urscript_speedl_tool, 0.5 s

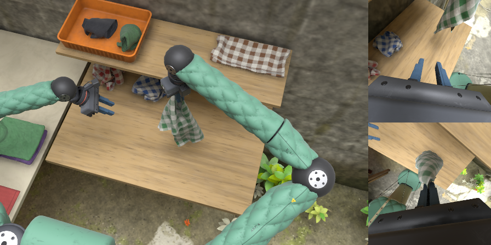R -8 1203 723, 0 100 0, 87 0 49, 3. L -274 1419 804, 68 74 5, 7 0 -100, 30. Base. Camera 1705, 0 89 46, 100 -1 0

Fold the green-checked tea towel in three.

speedl(in_tool([0.000, -0.003, 0.001, 0.00, 0.00, 0.00]), a=5) # right
rq_move(255) # right
speedl(in_tool([0.000, 0.000, -0.001, 0.00, 0.00, 0.00]), a=5) # left
rq_move(185) # left
set_base([0.000, 0.000, 0.000])
